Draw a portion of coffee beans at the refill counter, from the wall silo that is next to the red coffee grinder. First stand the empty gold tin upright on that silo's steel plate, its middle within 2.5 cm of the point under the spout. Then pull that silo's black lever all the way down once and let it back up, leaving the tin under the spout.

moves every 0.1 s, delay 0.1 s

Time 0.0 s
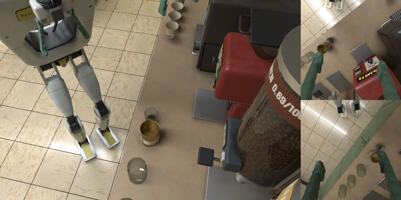C555 R432648406500600500585500553124e356564393 L524642445500600499585500553124e509568518

hold
R501504499 L500505499
R501513498501500501500e506515488 L501514498501500501500e503510496
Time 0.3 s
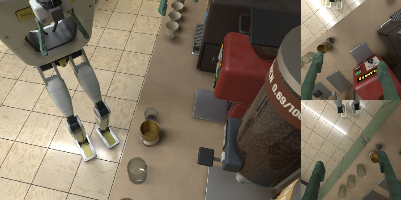C555 R432648406500600500585500553124e356564393 L524642445500600499585500553124e509568518

R501520499e509528480 L502520498e501518496
R500519499e508531481 L501518499e499520500
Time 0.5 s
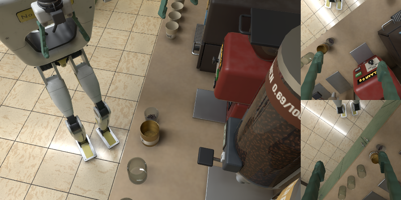C555 R432652406499600501585500553124e357566391 L525646445499600500584501554124e510570517

R500507500499500499500e504519490 L499506501499500499500e496512505
R498499503e503508495 L497499504e496503505
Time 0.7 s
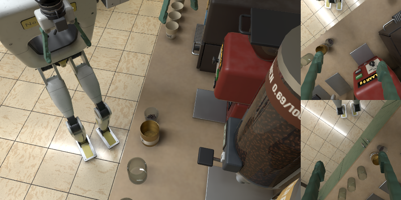C555 R432656405499600501585500553124e359573386 L525650444499600500585501553124e511575517

Re502502498
R499500502499500500500
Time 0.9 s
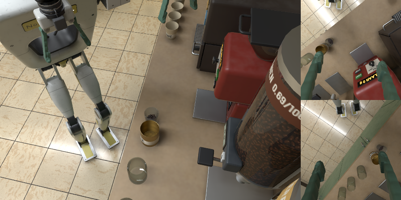C555 R432655406500600500585500553124e359575385 L524649445500600499585500553124e510576518

L502502498500500500500
hold
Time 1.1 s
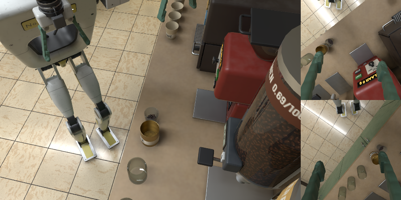C555 R431655406500600500585500553124e359575385 L524649446500600499584500554124e509575518

L501505498498501500500
L501516497493504499500e511510520
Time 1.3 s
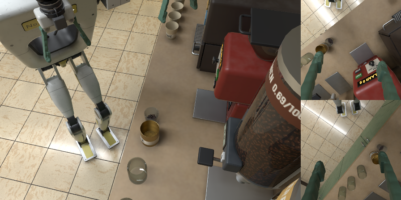C555 R432655405500600500585500553124e359575385 L525649445500600499585501553124e509575518

L503527495488506499500e521521533
L504533493485507499500e531534538
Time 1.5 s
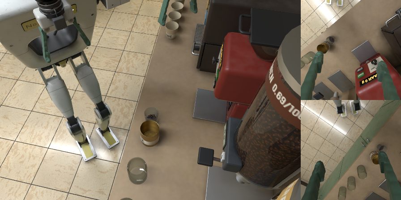C555 R432655405500600500585500553124e359575385 L525654444501600493587503550124e512577522

L505535491484508499500
L504534490483509499500e536549535
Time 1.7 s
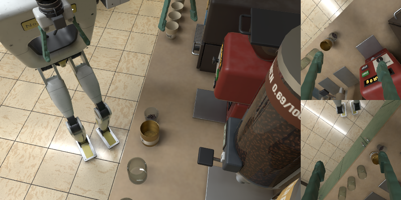C555 R431655406500600500585500553124e359575385 L526661442501598482589508545124e518584529

L502532491483509498500e534555533
L501531492483508498500
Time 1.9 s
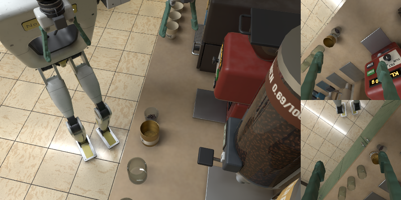C555 R432655406500600500585500553124e359575385 L527669440500595469592512537124e526594537

L501531493484508499500
L501530492484508499500
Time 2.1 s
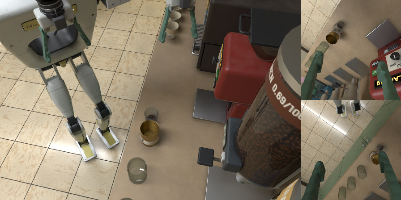C555 R432655406500600500585500553124e359576385 L527675438499591458594515530124e533607543

L501529492484507498500
L501527492486507498500
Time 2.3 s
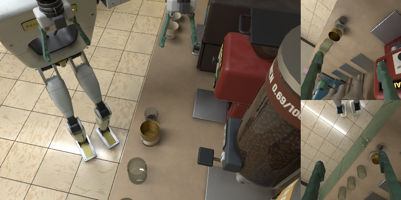C555 R432655406500600500585500553124e359575385 L527682436497585447596518522124e537621549

L499524493488506498500
L497524493488506499500
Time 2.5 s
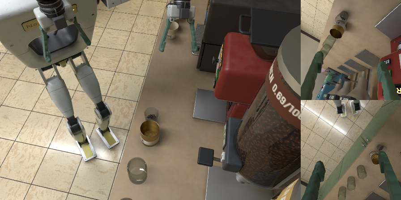C555 R432655406500600500585500553124e359575385 L527688435495579439597518515124e541637553

L496526492488506498500e499580505
L496529492488506498500e490573507
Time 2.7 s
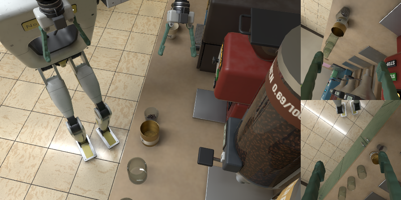C555 R432655406500600500585500553124e359575385 L526693433492573432598519509124e542654554

L495534490487506498500e480571511
L490541487486506497500
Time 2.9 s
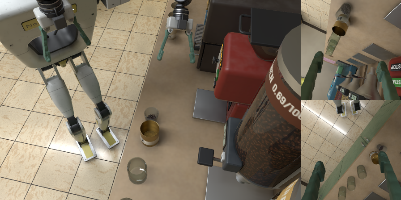C555 R432655406500600500585500553124e359575385 L525700431490566426598517502124e540670556

L484544483488505496500e472559508
L478545481491503496500e476544503
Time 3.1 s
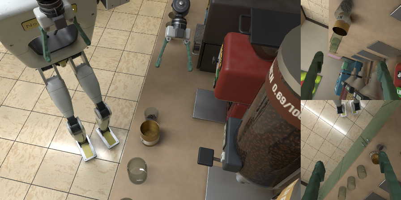C555 R432655406500600500585500553124e359575385 L523709428488558420599515496124e534686558

L475543479495501496500e484536494
L472541476498500496500e489536484
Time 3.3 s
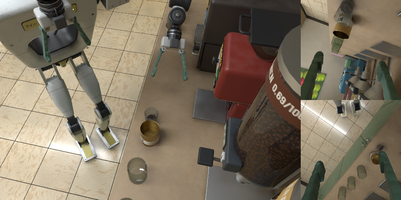C555 R432655406500600500585500553124e359575385 L518719424488554417599512493124e529696559

L472538474500499496500e489538475
L472535473501498496500e485542470
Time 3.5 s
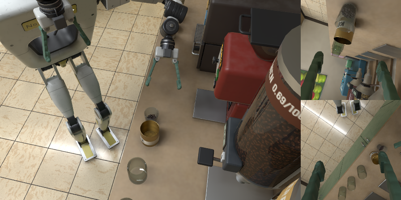C555 R432655406500600500585500553124e359575385 L512728418490554416599509494124e527704556

L475531473501498496500e481543469
L479527474500498496500e479540471
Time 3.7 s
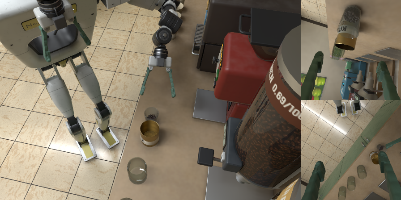C555 R432655406500600500585500553124e359575385 L506735412493555417600506495124e523714549

L485521477500499496500e479532476
L491516480500500497500e481525481
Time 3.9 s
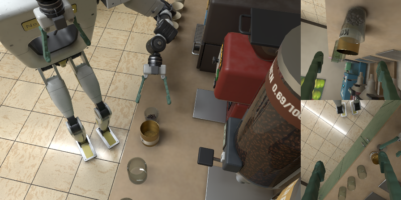C555 R432655406500600500585500553124e360575385 L501741407495555416600503496124e518723543

L496510486499499498500e487515488
L498506495500499499500e494507496
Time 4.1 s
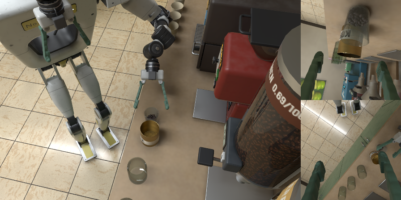C555 R432655406500600500585500553124e359575385 L500744403497554416600501497124e514728538

hold
hold
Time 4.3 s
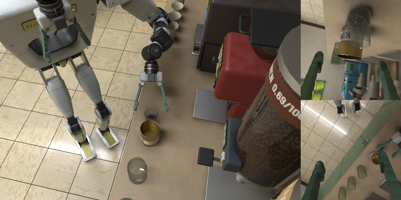C555 R432655406500600500585500553124e359575385 L500744402498554416600500497124e512730537

hold
hold
L500507488
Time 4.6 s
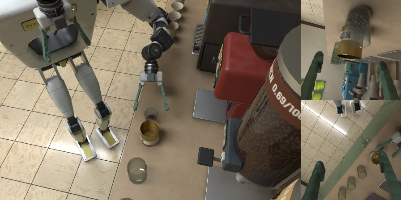C555 R432655406500600500585500553124e359575385 L500744402498554416600500497124e512730537

L498514475
L497519467
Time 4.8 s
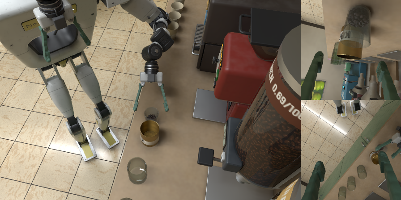C555 R432655406500600500585500553124e359575385 L500746400498555416600500497124e511731535

L498520466
L499519468
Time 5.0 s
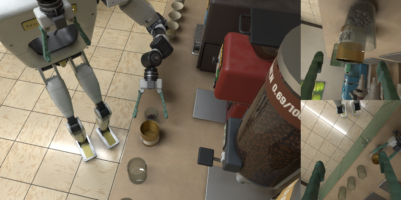C555 R432655406500600500585500553124e360575385 L499750393497555416600500497124e508736529

L499517473
L499514479
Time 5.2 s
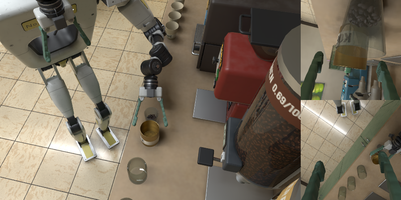C555 R432655406500600500585500553124e359575385 L499754386497555416600500497124e505739523

L500510485
L499505492
